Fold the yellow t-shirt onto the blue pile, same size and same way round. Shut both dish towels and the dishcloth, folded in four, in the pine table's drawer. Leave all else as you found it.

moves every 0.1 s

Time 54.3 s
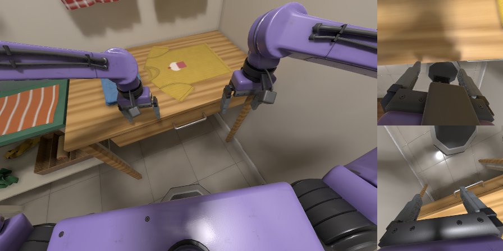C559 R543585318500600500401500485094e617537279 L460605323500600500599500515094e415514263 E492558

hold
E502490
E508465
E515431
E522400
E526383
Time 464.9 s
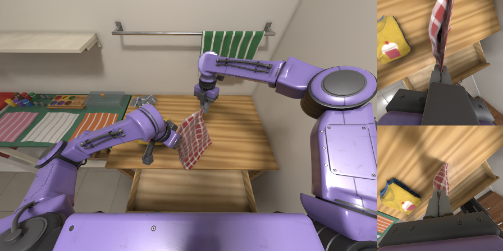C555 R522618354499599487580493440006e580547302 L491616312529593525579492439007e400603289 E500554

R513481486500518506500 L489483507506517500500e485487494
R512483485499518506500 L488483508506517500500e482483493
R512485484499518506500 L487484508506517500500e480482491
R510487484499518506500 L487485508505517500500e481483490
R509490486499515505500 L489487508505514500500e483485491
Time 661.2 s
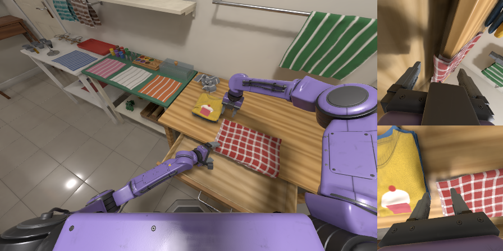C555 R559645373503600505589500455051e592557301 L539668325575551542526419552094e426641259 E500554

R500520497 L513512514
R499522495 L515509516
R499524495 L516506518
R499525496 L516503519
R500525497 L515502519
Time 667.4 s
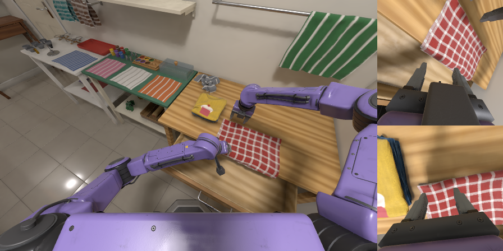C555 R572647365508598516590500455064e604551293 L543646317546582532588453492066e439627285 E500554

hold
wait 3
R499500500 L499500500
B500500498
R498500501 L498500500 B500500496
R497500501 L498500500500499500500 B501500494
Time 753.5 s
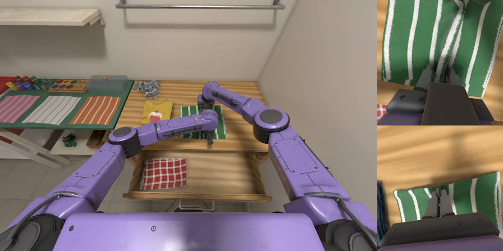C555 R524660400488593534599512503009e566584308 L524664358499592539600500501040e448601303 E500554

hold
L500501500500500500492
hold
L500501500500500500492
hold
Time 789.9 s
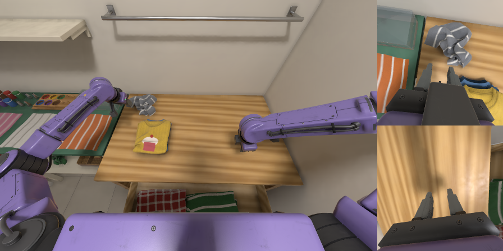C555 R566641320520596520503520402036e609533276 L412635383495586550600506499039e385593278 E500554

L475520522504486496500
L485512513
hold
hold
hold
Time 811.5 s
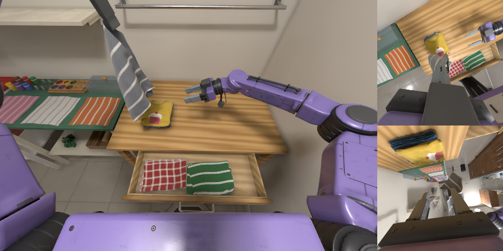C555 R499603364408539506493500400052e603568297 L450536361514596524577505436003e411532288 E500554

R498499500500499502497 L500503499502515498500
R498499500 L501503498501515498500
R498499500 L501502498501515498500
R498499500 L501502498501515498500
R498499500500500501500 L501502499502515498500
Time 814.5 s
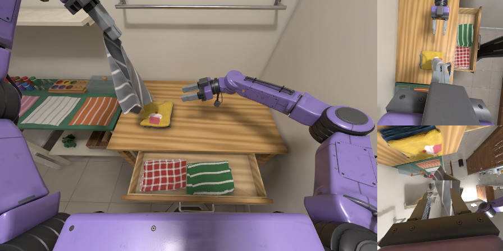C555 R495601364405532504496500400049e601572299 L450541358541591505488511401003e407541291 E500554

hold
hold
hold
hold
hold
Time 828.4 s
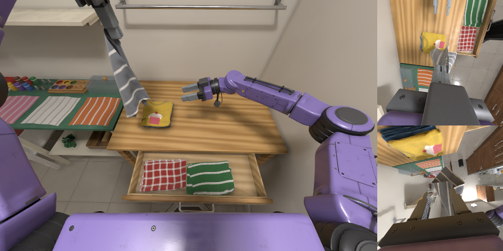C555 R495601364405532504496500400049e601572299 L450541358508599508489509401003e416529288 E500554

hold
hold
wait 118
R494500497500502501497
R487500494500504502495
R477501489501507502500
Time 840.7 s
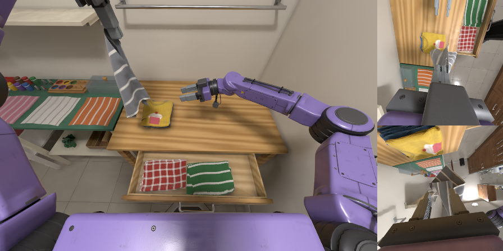C555 R493601363405531506493500400044e601572299 L450541358508599508489509401003e416529288 E500554

R470502486501509503497
R466502484501510503500
R465502483501511504500
R465502483501511504500
R465502483501511504496
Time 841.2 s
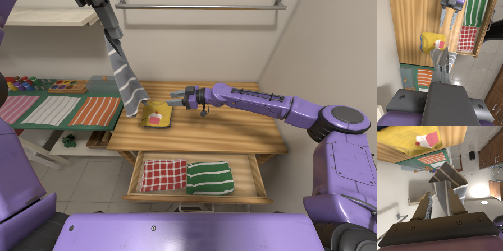C555 R479602357406526520479500402037e600572300 L450541358508599508489509401003e416529288 E500554

R465502484501511503500
R466502484501511503500
R471501486501510503500
R477501489500507502500
R487501493500504501500
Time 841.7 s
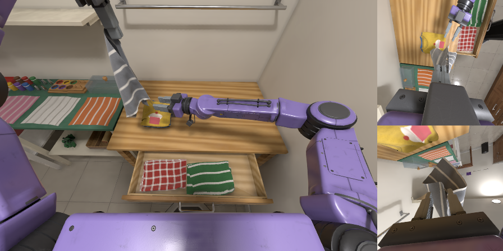C555 R467603352408522533466500406037e594571303 L450541358508599508489509401003e416529288 E500554

R494500497500502501500
hold
hold
hold
hold
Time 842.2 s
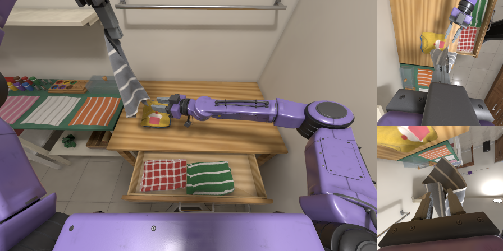C555 R466603351408521534465500406037e593571303 L450541358508599508489509401003e416529288 E500554

R496501501
R492501502500501500500
R485502504
R481502506500501501500
R478502507501501501500
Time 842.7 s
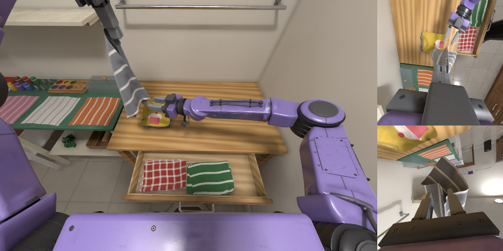C555 R461603353409521535465500406037e589572305 L450541358508599508489509401003e416529288 E500554

R477502507
R477501507501502501500
R477501507
R481501505500502502500
R485501504
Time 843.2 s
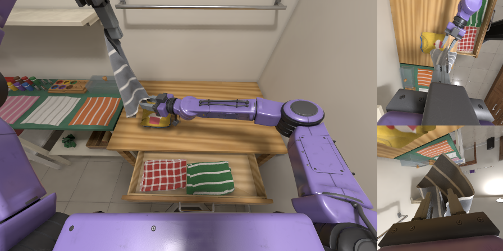C555 R452604355409519537463500407037e580574307 L450541358508599508489509401003e416529288 E500554

hold
hold
hold
hold
hold
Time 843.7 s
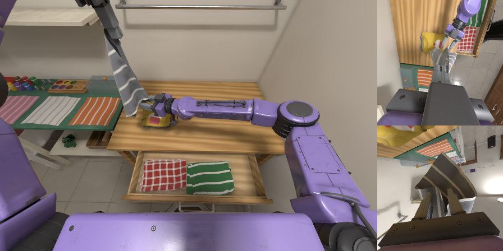C555 R451604356409519537462500407037e578575308 L450541358508599508489509401003e416529288 E500554

hold
hold
hold
hold
hold
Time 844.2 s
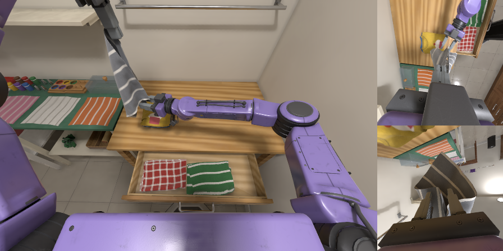C555 R451604356409519537462500407037e578575308 L450541358508599508489509401003e416529288 E500554

hold
hold
R500500500500500500490
hold
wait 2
R500500500500500500491
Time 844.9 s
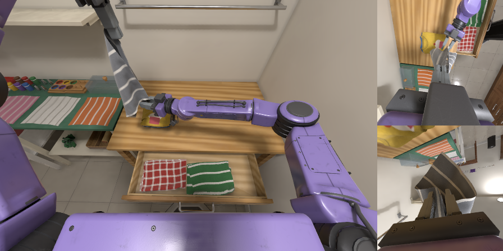C555 R451604356409519537462500407018e578575308 L450541358508599508489509401003e416529288 E500554

hold
hold
hold
R500499499500500500492
hold
R500500500500500500490
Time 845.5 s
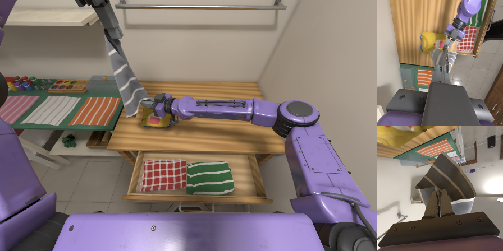C555 R451604356409519537462500407006e578575308 L450541358508599508489509401003e416529288 E500554

R500500500
hold
hold
hold
hold
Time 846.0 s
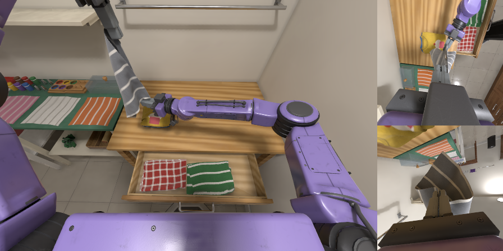C555 R451604356409519537462500407006e578575308 L450541358508599508489509401003e416529288 E500554

hold
hold
hold
hold
hold
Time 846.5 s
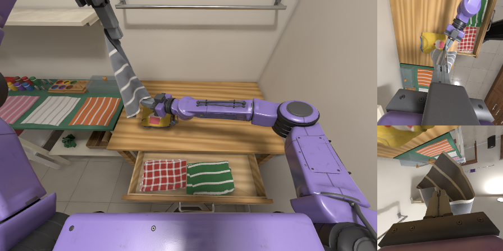C555 R451604356409519537462500407006e578575308 L450541358508599508489509401003e416529288 E500554

hold
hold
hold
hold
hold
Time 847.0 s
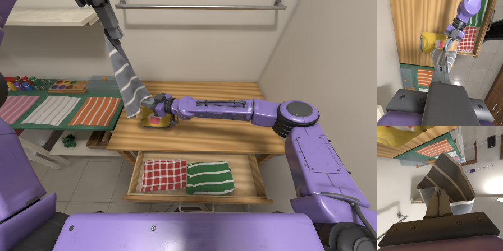C555 R451604356409519537462500407006e578575308 L450541358508599508489509401003e416529288 E500554

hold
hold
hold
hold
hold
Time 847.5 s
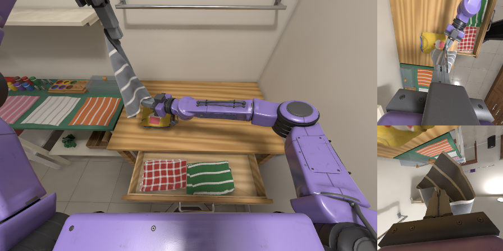C555 R451604356409519537462500407006e578575308 L450541358508599508489509401003e416529288 E500554

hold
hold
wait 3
R507498500500497498500 L501499499500500499500
R515496500500495497500 L501499499500499498500
R525493500499491494500 L502500499500499496500
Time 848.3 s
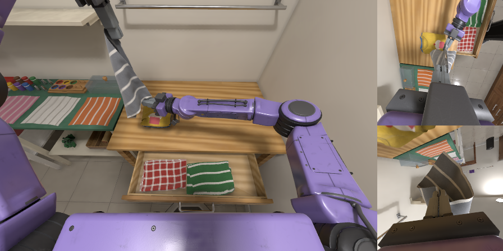C555 R453604356409520535464500407006e580574307 L450541358508599508490509401003e416529288 E500554

R533492500498488493500 L503500499500498495500
R538490500498486492500 L504501499500498494500
R540489499498485491500 L504501499500498494500
R540488498498485491500 L505502499500498493500
R540488498498485490500 L506502499500498493500
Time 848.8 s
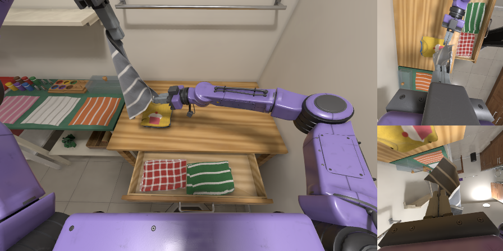C555 R467600356406530518481501402006e589565304 L452542358516598508493509401003e413530287 E500554

R540489498498488488500 L507502498500498493500
R541489498498492486500 L509502497499499492500
R542489498499495484500 L511503496499499492500
R543489497499496483500 L514503496499499491500
R543488497499496483500 L517504495499498491500
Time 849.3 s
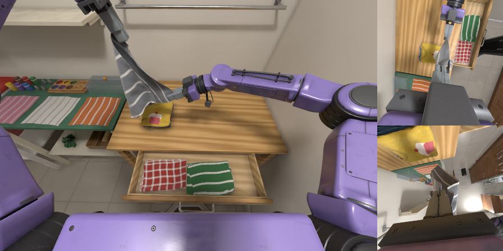C555 R483596355412548507493501400006e595553299 L456543357526596508496509400003e409532287 E500554

R543488496499497483500 L519504495499498491500
R543488496499497482500 L520505494499498491500e490510501
R543488496499497482500 L521505494500498491500
R542487495499496482500 L522505494500498491500
R541487495499496482500 L522506494500499491500
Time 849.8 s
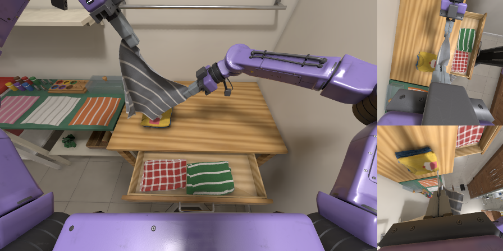C555 R501591353426567503498501400006e599542292 L464545355538592508501509400003e406536287 E500554

R539488495499497482500 L521507493499499491500
R538488496500498482500 L520508493499499492500
R537489496500499483500e501483487 L519509493499500492500
R536489496501499482500e501484486 L518509493500500493500
R535489495502500483500 L518511493501501494500
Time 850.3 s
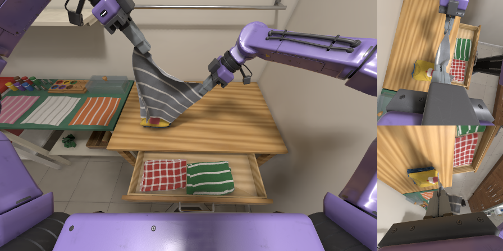C555 R516586351443582501500501400006e600534286 L472548352548587508502508400003e402539287 E500554

R535489495502500482500 L518513492501501494500
R534489494502501482500 L517514492501501494500
R534488493502501482500 L517516491500501494500
R532488492503501482500 L517518491500501494500
R532488492503500482500 L517519491500501494500e491515501
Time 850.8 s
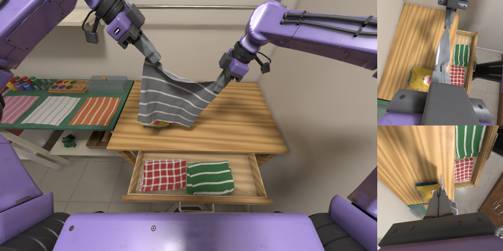C555 R530582349465593504500504400006e599527279 L479554349555583508502509400003e399543287 E500554

R532489492502500482500 L518520491501501494500e490516501
R531489492502501482500 L518521490501501494500e491516501
R530489491502501482500 L518522490501501494500e491515500
R529489491502501482500 L517524489500501494500e491515499
R528488490502501483500 L517524489500501494500e491516499
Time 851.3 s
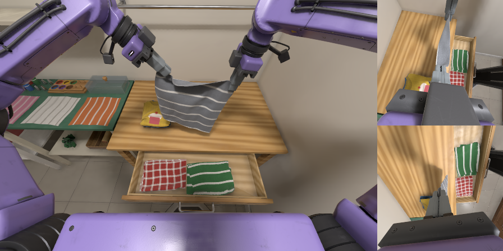C555 R542577346488599507501508400005e598521273 L487563345562578508501510400003e395549287 E500554

R527488490502501483500 L516525489500501494500
R522490491502500486500 L514521491
R517492493502500489500 L511517493501500496500
R510496496501500493500
R505498498 L503505498
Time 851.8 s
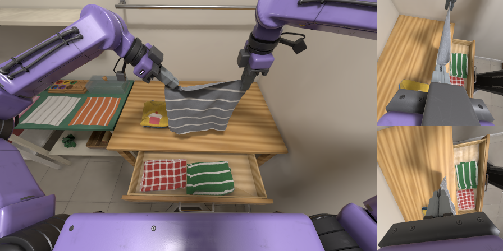C555 R551574342507599510501510401005e596516268 L492571342567574508501510401003e392554287 E500554

hold
hold
hold
hold
hold
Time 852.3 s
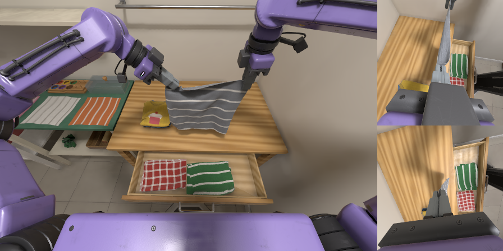C555 R551573342508599510501510401005e595516268 L492572341567574509501510401003e392554286 E500554

hold
hold
hold
hold
hold
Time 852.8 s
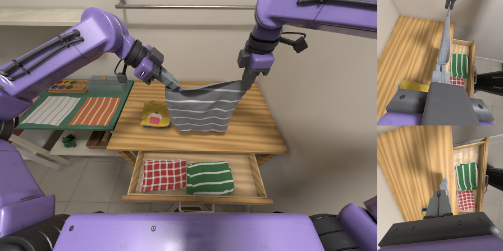C555 R551573342508599510501510401005e595516268 L492571341567574509501510401003e392554286 E500554

hold
hold
hold
hold
hold
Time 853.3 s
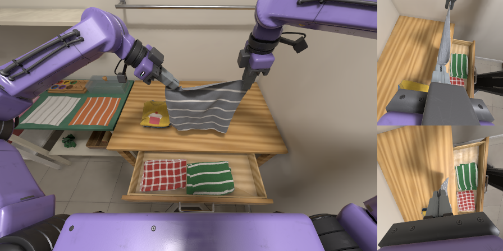C555 R551573342508599510501510401005e595516268 L492571341567574509501510401003e392554286 E500554

hold
hold
hold
R503502493 L503503494500500499500
R507505486500500499500 L505506487500501497500
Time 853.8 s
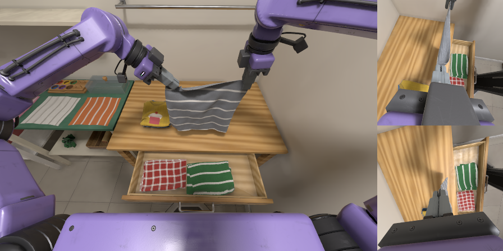C555 R551574342508599510501510401005e596516268 L492572341567574509501510401003e392554286 E500554

R511509477e519504486 L509510477500501495500
R514512471500500498500e528511487 L512513471500501493500
R515515469500500498500e533517489 L513516468500501492500
R515518470500500497500e533520491 L512519470500501492500
R514520473e529521493 L511521473499501492500
